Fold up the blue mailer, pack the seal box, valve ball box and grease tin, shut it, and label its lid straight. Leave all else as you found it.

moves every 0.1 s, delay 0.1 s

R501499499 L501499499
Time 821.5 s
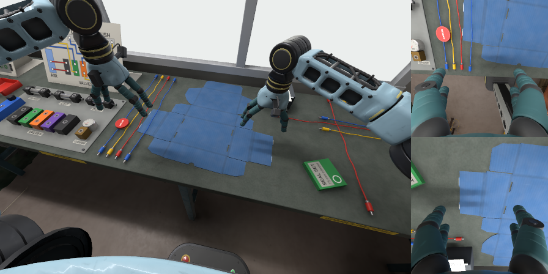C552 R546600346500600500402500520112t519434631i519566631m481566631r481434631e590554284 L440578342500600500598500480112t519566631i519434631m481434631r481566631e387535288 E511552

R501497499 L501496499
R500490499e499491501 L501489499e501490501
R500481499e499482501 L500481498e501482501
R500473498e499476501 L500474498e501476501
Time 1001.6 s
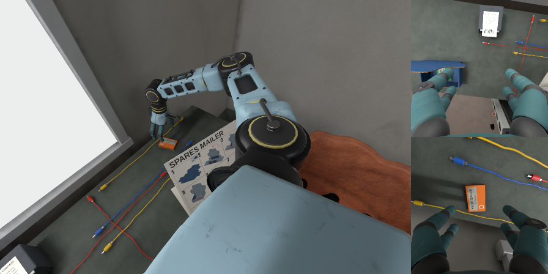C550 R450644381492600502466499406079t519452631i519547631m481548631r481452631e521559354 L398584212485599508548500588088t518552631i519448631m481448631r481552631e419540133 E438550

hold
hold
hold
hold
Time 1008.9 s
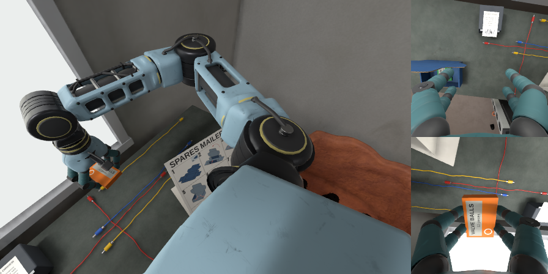C550 R426605308493600504453500412048t519469631i519533631m481533631r481469631e493546349 L398584212485599508548500588088t518552631i519448631m481448631r481552631e419540133 E438550

E560500
E593501
E620501
E637501
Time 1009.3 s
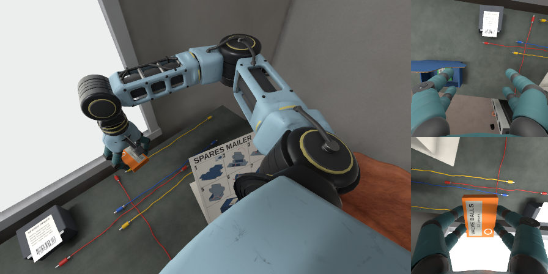C550 R443605321494600506435500424048t519469631i519533631m481533631r481469631e517546347 L396584233487599511565500576088t518552631i519448631m481448631r481552631e400540151 E450550

E642501
E633501
E611501
E578501
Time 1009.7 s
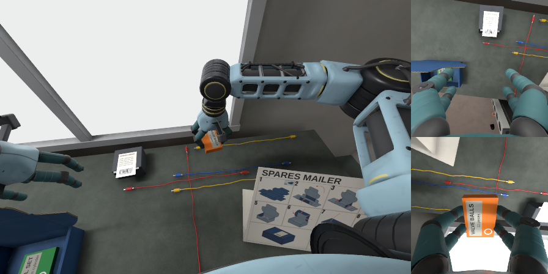C551 R509605336498600508402500480048t519469631i519533631m481533631r481469631e584546310 L418584295497599517598500519088t518552631i519448631m481448631r481552631e371540228 E488550

hold
hold
hold
hold
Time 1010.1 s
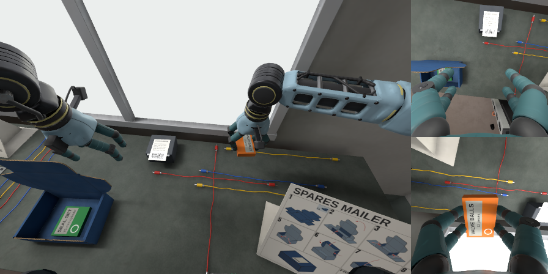C551 R530605331500600508400500500048t519469631i519533631m481533631r481469631e598546291 L433583310500599517600500499088t518552631i519448631m481448631r481552631e373540254 E500551

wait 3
B500501500
B498505500
B495512499
B491520498
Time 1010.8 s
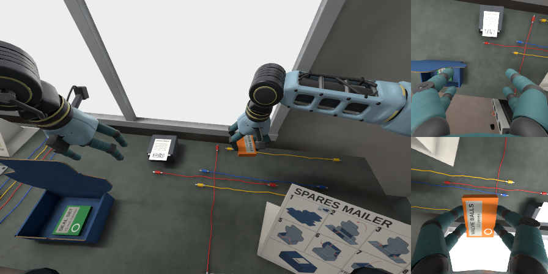C551 R530605331500600508400500500048t519469631i519533631m481533631r481469631e597546290 L433583310500599517600500499088t518552631i519448631m481448631r481552631e372540254 E500551

B488527498
B486534498
B483540498
B481545497
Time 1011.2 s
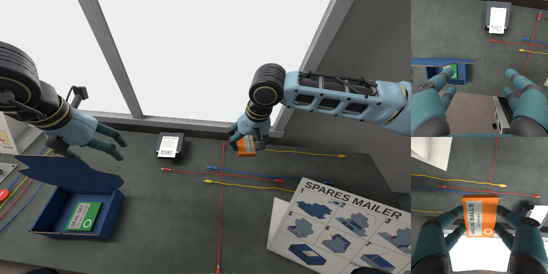C551 R530605331500600509400500500048t519469631i519533631m481533631r481469631e597546291 L433583310500599517600500499088t518552631i519448631m481448631r481552631e372540254 E500551

B479550497
B477555497
B475558496
B474561496
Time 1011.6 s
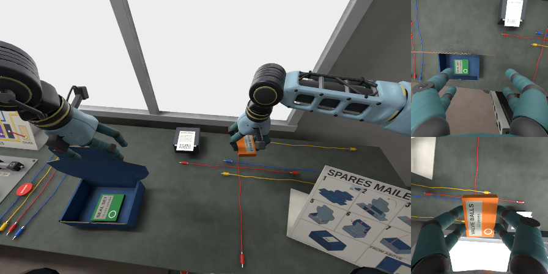C551 R530605331500600508400500500048t519469631i519533631m481533631r481469631e594546289 L433583310500599517600500499088t518552631i519448631m481448631r481552631e369540253 E500551

B473563496
B472565496
B472565496
B473565496
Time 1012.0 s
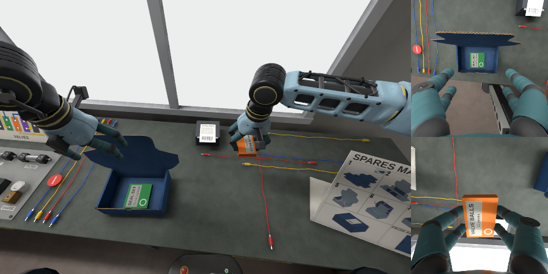C551 R530605331500600509400500500048t519469631i519533631m481533631r481469631e594546289 L433583310500599517600500499088t518552631i519448631m481448631r481552631e369540253 E500551

B473564496
B474561496
B475558496
B477555497
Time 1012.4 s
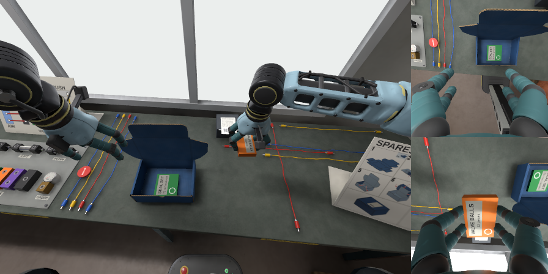C551 R530605331500600508400500500048t519469631i519533631m481533631r481469631e598546291 L433584310501599517600500499088t518552631i519448631m481448631r481552631e374540254 E500551

B478551497
B480546497
B483540497
B486534498
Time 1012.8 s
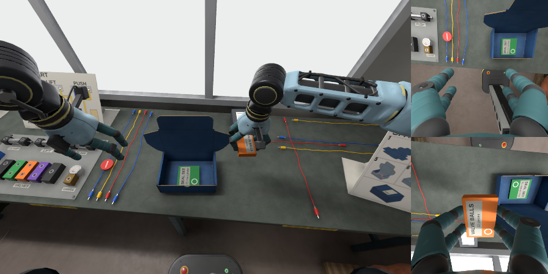C551 R530605331500600509400500500048t519469631i519533631m481533631r481469631e599546291 L433584310501599517600500499088t518552631i519448631m481448631r481552631e374540255 E500551

B489527498
B491520499
B494513499
B497506500
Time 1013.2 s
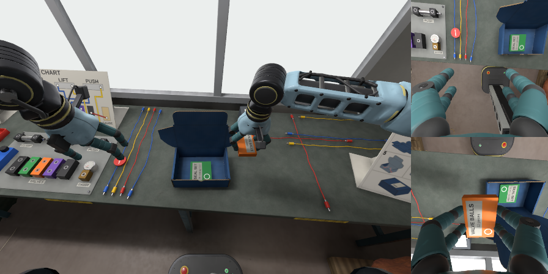C551 R531605331500600508400500500048t519469631i519533631m481533631r481469631e599546291 L433584310501599517600500499088t518552631i519448631m481448631r481552631e374539255 E500551

hold
hold
hold
hold
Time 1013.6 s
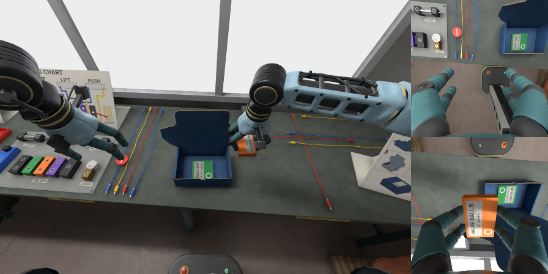C551 R530605331500600508400500500048t519469631i519533631m481533631r481469631e598546291 L433583310500599517600500499088t518552631i519448631m481448631r481552631e373540255 E500551

hold
R500500498 L500501498
R501505499e499506500 L501505499e500505501
R501513499e499514501 L501513499e500513501
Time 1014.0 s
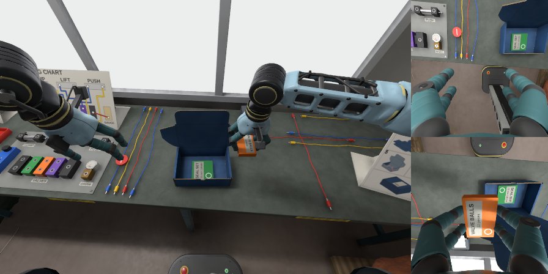C551 R530605331500600509400500500048t519469631i519533631m481533631r481469631e598546291 L433584310500599517600500499088t518552631i519448631m481448631r481552631e373540254 E500551

R501521499e499520501 L501521499e500519501
R500525499e499523501 L500525499e500521501
R500523499e499521500 L500523499e500520500
R500523499e499523500 L500522499e500522500
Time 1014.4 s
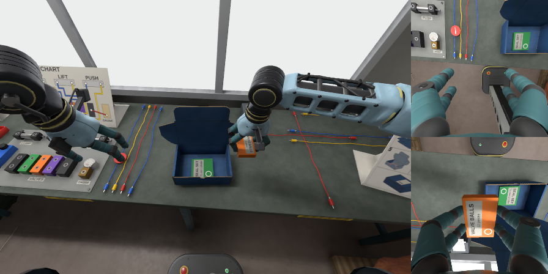C551 R530606331500600508400500500048t519469631i519533631m481533631r481469631e598548291 L433585310500599517600500499088t518552631i519448631m481448631r481552631e373541254 E500551

R501524499e500525500 L501523499e500525501
R501525499e500526500 L501525499e500526501
R501525499e500526500 L501525499e500526501
R501525499e500527500 L500526499e500526501
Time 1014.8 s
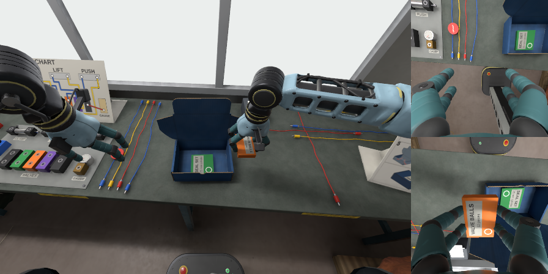C551 R530606331500600508400500500048t519469631i519533631m481533631r481469631e598548291 L433585310500599517600500499088t518552631i519448631m481448631r481552631e373541254 E500551

R501523499e500525500 L500523498e500524501
R500521499e499522501 L500521498e501521501
R500518499e499520500 L501518499e501520501
R500513499e499517500 L501513499e501517501
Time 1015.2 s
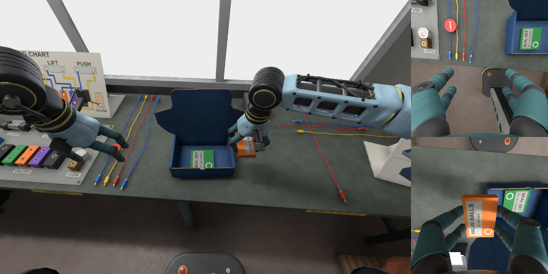C551 R530607331500600509400500500048t519469631i519533631m481533631r481469631e598547291 L433585310500599517600500499088t518552631i519448631m481448631r481552631e373541254 E500551

hold
hold
hold
R501500498
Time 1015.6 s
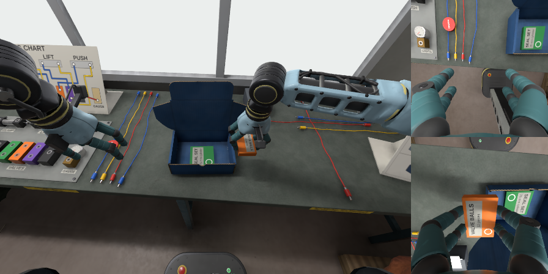C551 R530604331500600509400500500048t519469631i519533631m481533631r481469631e598545291 L433583310500599517600500499088t518552631i519448631m481448631r481552631e373539254 E500551

hold
hold
R480505504 L489510514499500500500t500496500i500504500m500504500r500495500
R459509508 L478520528498500500500
R444513512 L469528539497499500500t500496500i500504500m500504500r500495500
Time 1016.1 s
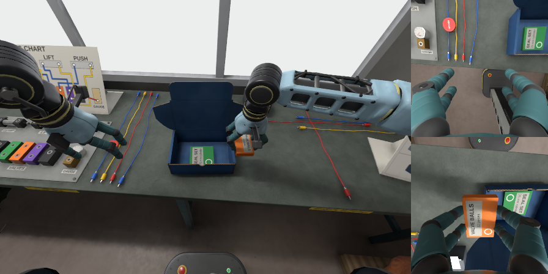C551 R526605332500600508400500500048t519469631i519533631m481533631r481469631e596546292 L431585313500599516600500499084t518550631i519450631m481450631r481550631e372540255 E500551

R440513513 L467530541497499500500t500496500i500504500m500504500r500495500
R442514512501499501500e446507521 L468529540t500496500i500504500m500504500
R446515510e447506516 L469528539499500501500i500505500m500505500r500494500
R458523508 L469528539498500501500t500486499i500522498m500522498r500478498
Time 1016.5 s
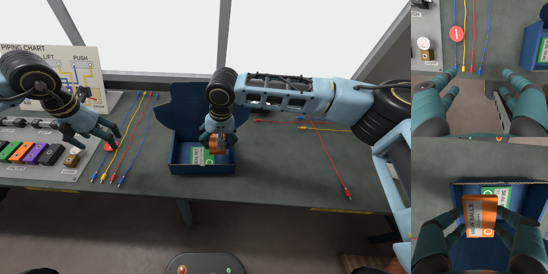C551 R506611337501600508400501500048t519469631i519533631m481533631r481469631e578548301 L420596328501599511600499500075t518545631i519454631m481454631r481545631e375541258 E500551

R471533506 L469529540498499501500t500495500i500508500m500508500r500492500
R486544505 L469529541498499501500t500502500i500497500m500497500r500505500e514497529
R495549503 L469528541499499501500
R500544501 L469528541499500501500i500492500m500492500
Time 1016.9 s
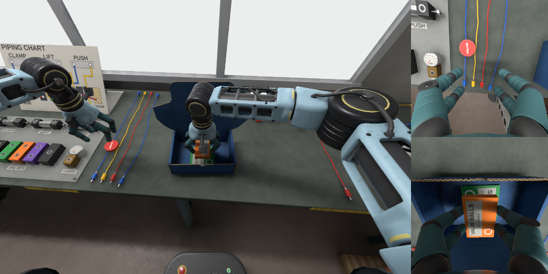C551 R495623340500600508400500499048t519469631i519533631m481533631r481469631e565554304 L408607343501600507600499500063t518541631i519462631m481462631r481538631e378541267 E500551

R501534499 L471526538499500501500
R501520499 L480518525
L491508512
hold
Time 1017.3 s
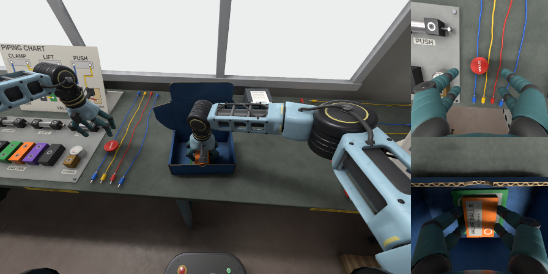C551 R495635340500600508400500499048t519469631i519533631m481533631r481469631e563560304 L399616355500600504600500501071t518544631i519457631m481457631r481543631e385543278 E500551

hold
hold
hold
hold
hold
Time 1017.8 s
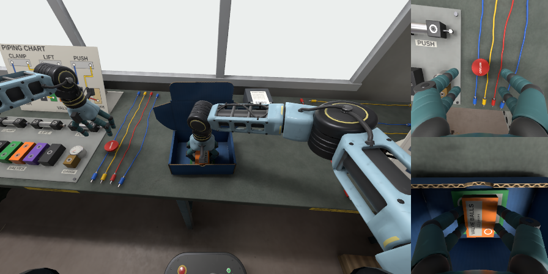C551 R495635340500600509400500499048t519469631i519533631m481533631r481469631e563561304 L399616355500600505600500501071t518544631i519456631m481456631r481544631e385543279 E500551

Rt500507499i500487498m500487498r500512498 L501518498
R501496499t500501500i500499500m500499500r500499500 L501537498
R501478498t500498500i500502500m500502500r500498500 L501548498
R501458497t500496500i500504500m500504500r500496500 L502546498
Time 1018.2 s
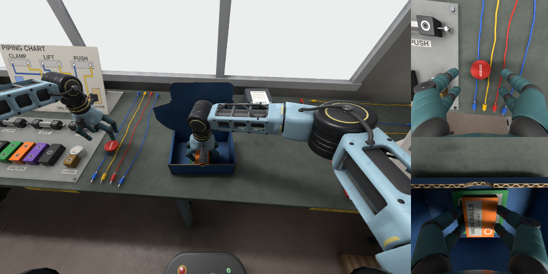C551 R495635340500600509400500499050t519468631i519534631m481534631r481468631e563561304 L399622355500600505600500501071t518544631i519456631m481456631r481544631e386545280 E500551

R505446496t500490500i500510500m500510500r500490500e509474501 L502539498
R510446494t500487500i500511500m500511500r500488500e512473500 L502530498
R523454489t500492500i500507500m500507500r500491500e524475496 L501517498
R533465485r500496500
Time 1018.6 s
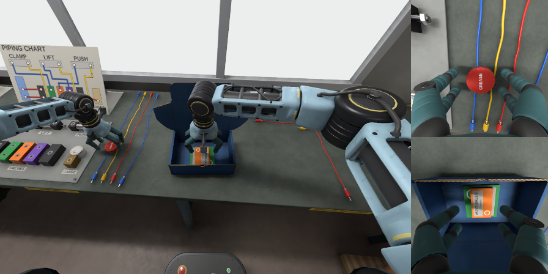C551 R497617338499600509400499499071t519456631i519544631m481544631r481458631e567553304 L399639355500600505600500501071t518544631i519456631m481456631r481544631e388551283 E500551

R528479488
R516490493
R505497497499500499500
hold
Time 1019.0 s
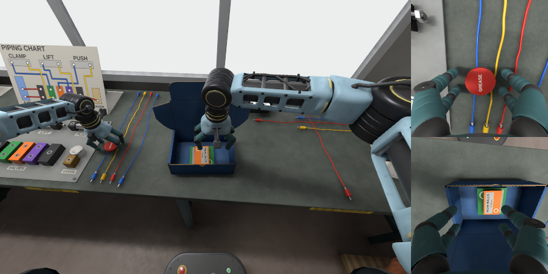C551 R505609335499600509400499499074t519455631i519545631m481545631r481456631e576547302 L399639355500600505600500501071t518544631i519456631m481456631r481544631e387552283 E500551

hold
L501499499
hold
R502500499
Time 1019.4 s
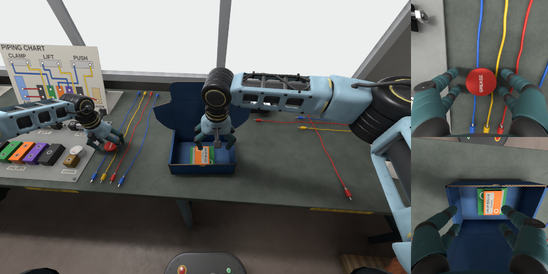C551 R505609335500600509400500499074t519455631i519545631m481545631r481456631e576547302 L399639355500600505600500501071t518544631i519456631m481456631r481544631e388552283 E500551

R502500499
hold
R502499499
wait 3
R521496496499500500500 Lt500496500i500505500m500505500r500495500
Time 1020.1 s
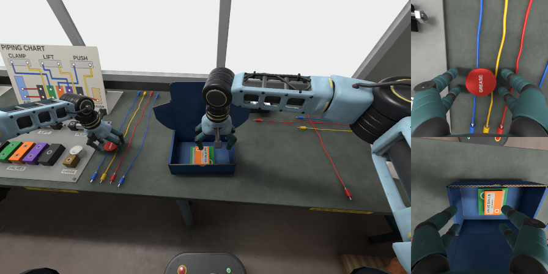C551 R506609335500600509400500499074t519455631i519545631m481545631r481456631e577547302 L399639355500600505600500501071t518544631i519456631m481456631r481544631e388552283 E500551

R542492494498500500500 L501497499
R556489492498500500500 L502486499t500496500r500495500e501493500
R560489492497500500500 L502473499t500495500i500505500m500505500r500495500e498486496
R559489492497500500500 L501460499i500505500m500505500r500495500
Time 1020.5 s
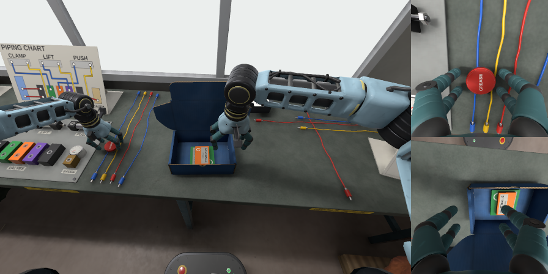C551 R520606333499600507400500499074t519455631i519545631m481545631r481456631e587547297 L399636355500600505600500501063t518540631i519461631m481461631r481539631e388551283 E500551

R558489491496500499500 L500452499t500495500i500505500m500505500r500495500
R558489491 L500447499t500495500i500505500m500505500r500495500
R558489492496500499500 L500448499t500495500i500505500m500505500r500495500
R559489492e530497467 L501464498t500495500i500505500m500505500r500495500
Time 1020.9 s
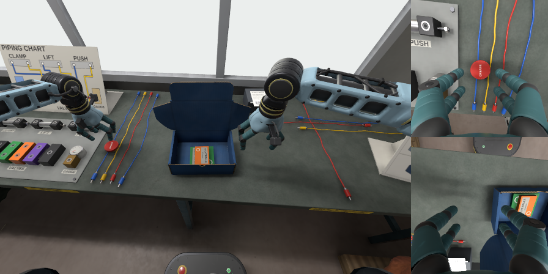C551 R541602330499600504400499499074t519455631i519545631m481545631r481456631e603547287 L399619355500600506600500501051t518534631i519466631m481466631r481534631e385545279 E500551

R556489493497501499500 L501482499t500495500i500505500m500505500r500495500
R538493494 Lt500495500i500505500m500505500r500495500
R518496496498500499500 Lt500494500i500505500m500505500r500495500
Lt500494500i500505500m500505500r500495500
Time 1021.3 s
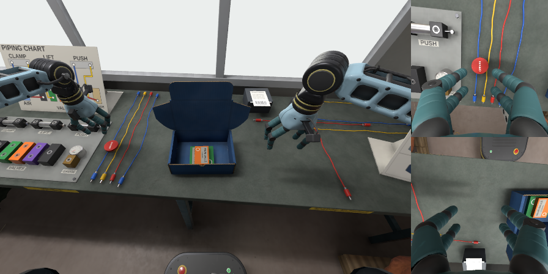C551 R557599328499600501400499499074t519455631i519545631m481545631r481456631e613546275 L399612355500600506600500501040t518528631i519472631m481472631r481528631e384542278 E500551

Lt500494500i500506500m500506500r500495500
Lt500494500i500506500m500506500r500495500
R501500499 Lt500494500i500506500m500506500r500495500
Lt500494500i500506500m500506500r500495500
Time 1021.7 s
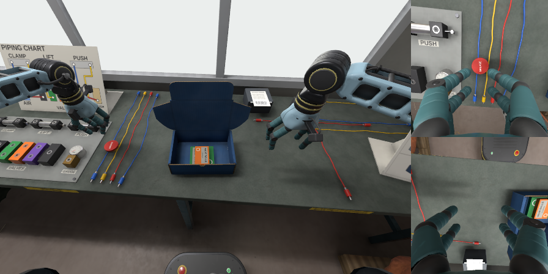C551 R558599328500600500400500499074t519455631i519545631m481545631r481456631e613546274 L399612355500600505600500501028t518521631i519477631m481477631r481523631e385542278 E500551

Lt500494500i500506500m500506500r500495500
Lt500494500i500506500m500506500r500495500
Lt500494500i500506500m500506500r500495500
Lt500494500i500506500m500506500r500495500
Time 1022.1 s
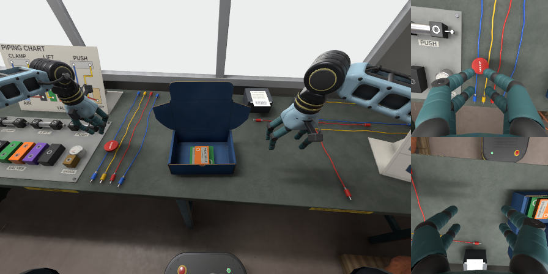C551 R558599328500600500400500499074t519455631i519545631m481545631r481456631e613546274 L399612355500600505600500501014t518514631i519484631m481484631r481518631e384542278 E500551

Lt500494500i500506500m500506500r500495500
Lt500494500i500506500m500506500r500495500
L500502499t500512500i500491500m500491500r500507500
L500510499t500526500i500477500m500477500r500520500
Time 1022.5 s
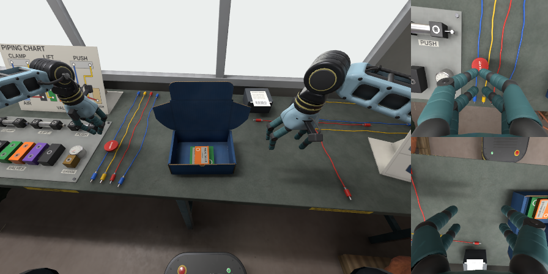C551 R558599328500600500400500499074t519455631i519545631m481545631r481456631e613546274 L399612355500600505600500501000t518506632i519491631m481491631r481512631e384542278 E500551

L500517499t500530500i500466500m500466500r500531500
L500520499t500526499
L501521499r500516499
L501521499i500493499m500493499
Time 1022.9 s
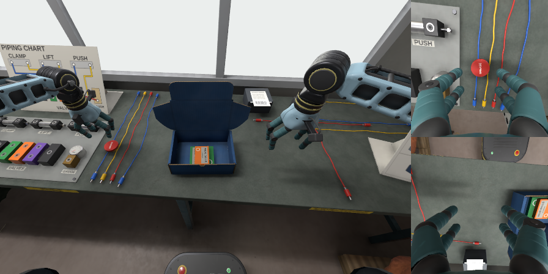C551 R558599328500600500400500499074t519455631i519545631m481545631r481456631e613546274 L399619355500600505600500501063t518539632i519460632m481460632r481539632e385544279 E500551

L501522498r500503500
L500522498e504506506
L500524499e505507507
L500525499e505509507
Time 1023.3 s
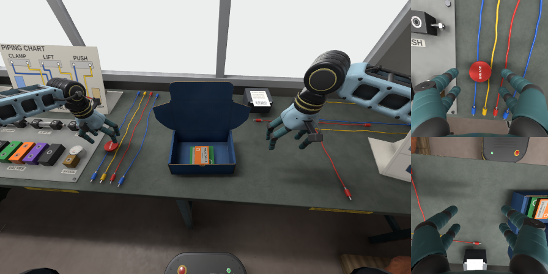C551 R558599328500600500400500499074t519455631i519545631m481545631r481456631e613546274 L399627355500600505600500501071t518544631i519456631m481456631r481544631e386547281 E500551

L500526499e506510508
L501525499
L500520499
hold
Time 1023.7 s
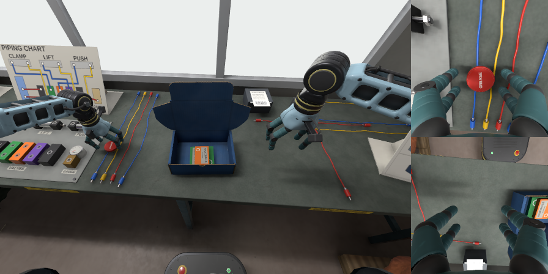C551 R558599328500600500400500499074t519455631i519545631m481545631r481456631e613546274 L399637355500600505600500501072t518544631i519456631m481456631r481544631e388550283 E500551

L500504499
hold
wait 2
Lt500495500i500505500m500505500r500495500
hold
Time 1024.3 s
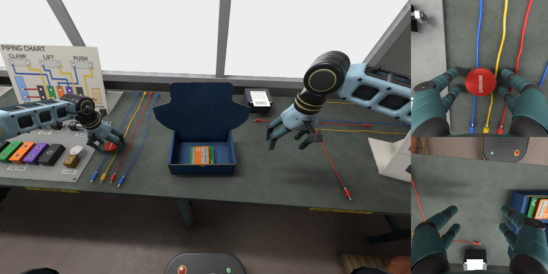C551 R558599328500600500400500499074t519455631i519545631m481545631r481456631e613546274 L399639355500600505600500501072t518544631i519456631m481456631r481544631e388551284 E500551

Lt500495500i500505500m500505500
Lt500495500i500505500m500505500r500495500
Lt500495500i500505500m500505500r500495500
Lt500495500i500505500m500505500r500495500
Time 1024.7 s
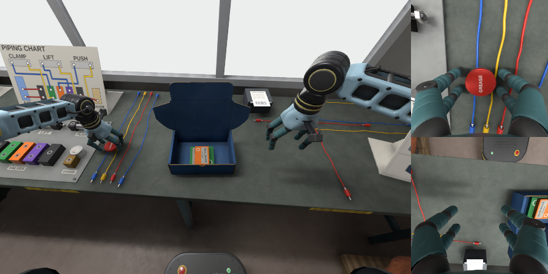C551 R558599328500600500400500499074t519455631i519545631m481545631r481456631e613546274 L399639355500600505600500501062t518539631i519461631m481461631r481540631e388551284 E500551

Lt500495500i500505500m500505500r500495500
Lt500495500i500505500m500505500r500495500
Lt500495500i500505500m500505500r500495500
Lt500495500i500505500m500505500r500495500
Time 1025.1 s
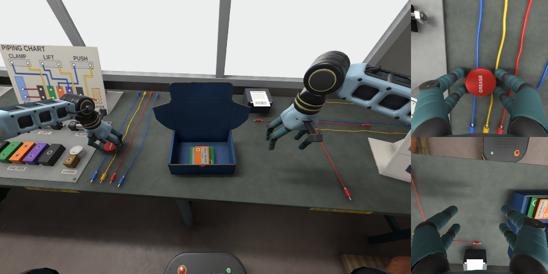C551 R558599328500600500400500499074t519455631i519545631m481545631r481456631e613546274 L399639355500600505600500501050t518533631i519466631m481466631r481534631e388551283 E500551

Lt500495500i500505500m500505500r500495500
Lt500495500i500505500m500505500r500495500
Lt500501500i500505500m500501500r500499500
Lt500497499i500504499m500505499r500496499
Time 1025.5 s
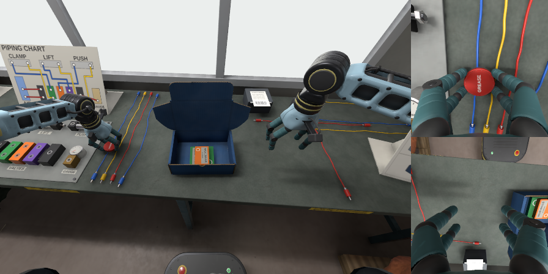C551 R558599328500600500400500499074t519455631i519545631m481545631r481456631e613546274 L399639355500600505600500501040t518527631i519471631m481470631r481530631e388551283 E500551

Lt500491498i500513497m500514497r500486497
Lt500485495i500520493m500522493r500477493
L501494499t500484495i500523492m500525492r500475492
L501483499
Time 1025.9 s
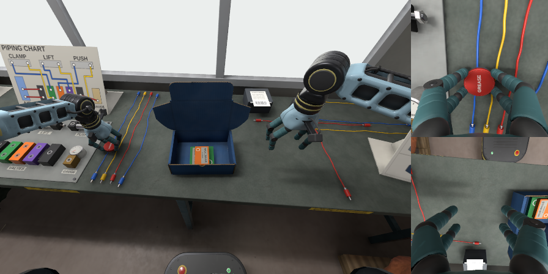C551 R558599328500600500400500499074t519455631i519545631m481545631r481456631e613546274 L399639355500600505600500501037t518526631i519473631m481471631r481528631e388551283 E500551

L500469499t500486496
L500457498
L500449498
L500446498
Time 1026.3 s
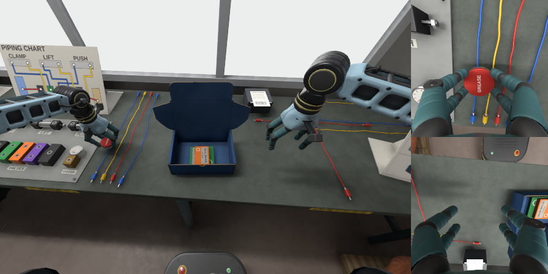C551 R558599328500600500400500499074t519455631i519545631m481545631r481456631e613546274 L399630355500600506600500501035t519525630i519474631m481472631r481527631e386548281 E500551

L500452499
L500470499
L501487499
hold
